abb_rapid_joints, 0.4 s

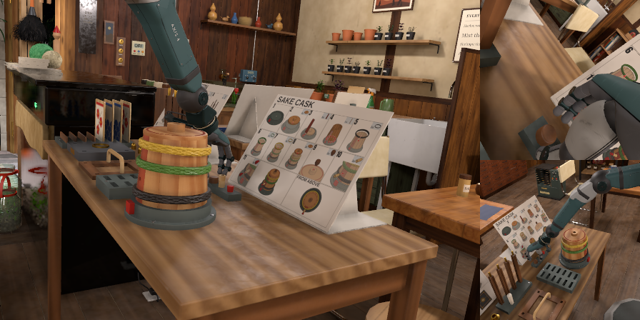R joints -37 93 52 -4 0, 602 431 48, 3 2 -100, 79 61 3, 47, tips 15 16 124, 22 78 125, 4 77 126. Torso joints 890. Base. Camera 360 -691 323, 26 94 -20, 96 -25 9
MoveAbsJ [-37.2,92.5,52.3,-3.6,-0.1], vmax, fine, tool0;
g_MoveTo 46.6;
Set_thumb [15.4,16.0,124.4];
Set_index [21.6,77.6,125.4];
Set_middle [4.1,77.5,125.6];
Set_torso [889.5];
Set_base [0.0,0.0,0.0];

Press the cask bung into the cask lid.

MoveAbsJ [-37.2,95.6,48.6,-3.2,-0.1], vmax, fine, tool0;
g_MoveTo 46.7;
Set_thumb [15.3,16.0,124.4];
Set_index [21.6,78.0,125.3];
Set_middle [4.0,77.4,125.6];
